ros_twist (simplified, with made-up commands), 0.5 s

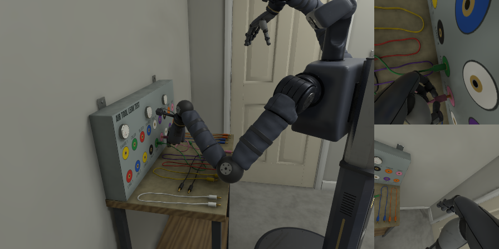R 373 1 1341, 0 0 -100, 100 0 0, 96, tips 15 -12 123, 21 106 124, 4 106 125, -13 107 122, -28 104 102. L 568 405 930, 86 -25 -44, 33 -37 87, 1, tips 16 -36 106, 18 -57 109, 6 -45 62, -10 -43 56, -22 -42 51. Base. Camera -278 963 1369, 73 -59 -35, -64 -77 -5

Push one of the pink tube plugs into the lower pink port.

right_twist: {linear: {x: 0.000, y: 0.000, z: 0.000}, angular: {x: 0.00, y: 0.00, z: 0.00}}
right_gripper: {position: 0.096}
right_thumb: {thumb_x: 0.000, thumb_y: 0.000, thumb_z: 0.000}
right_index: {index_x: 0.000, index_y: 0.000, index_z: 0.000}
right_middle: {middle_x: 0.000, middle_y: 0.000, middle_z: 0.000}
right_ring: {ring_x: 0.000, ring_y: 0.000, ring_z: 0.000}
right_little: {little_x: 0.000, little_y: 0.000, little_z: 0.000}
left_twist: {linear: {x: 0.024, y: 0.015, z: 0.010}, angular: {x: 0.00, y: 0.04, z: 0.23}}
left_gripper: {position: 0.000}
left_thumb: {thumb_x: 0.000, thumb_y: 0.000, thumb_z: 0.000}
left_index: {index_x: 0.000, index_y: 0.000, index_z: 0.000}
left_middle: {middle_x: 0.000, middle_y: 0.000, middle_z: 0.000}
left_ring: {ring_x: 0.000, ring_y: 0.000, ring_z: 0.000}
left_little: {little_x: 0.000, little_y: 0.000, little_z: 0.000}
cmd_vel: {linear: {x: 0.000, y: 0.000}, angular: {z: 0.000}}
